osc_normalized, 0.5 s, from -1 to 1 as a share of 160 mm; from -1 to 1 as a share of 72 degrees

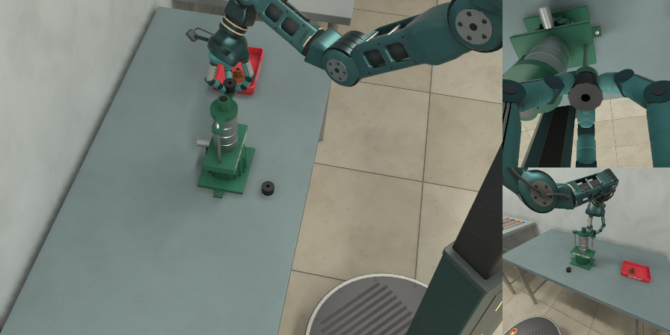R 563 182 255, 0 0 -100, 3 -100 0, 25, tips 0 -21 151, 18 10 151, -18 11 151. Base. Camera -369 773 1363, 50 -35 -79, -57 -82 0

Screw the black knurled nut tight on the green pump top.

[-0.003, 0.005, 0.004, -0.002, -0.002, -0.712, 0.83, 0.000, -0.115, 0.053, 0.131, 0.071, 0.076, -0.141, 0.082, 0.082, 0.000, 0.000, 0.000]
